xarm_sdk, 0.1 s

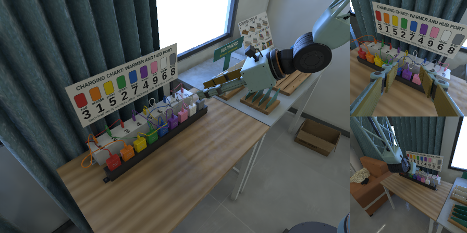R 754 188 311, 77 28 -57, 34 -94 0, 60. Camera 370 715 744, 55 -51 -66, -69 -72 -2
arm.set_servo_cartesian([754.2, 187.8, 310.6, -179.5, -55.1, 19.6])
arm.set_gripper_position(289)

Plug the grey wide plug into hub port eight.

finish()
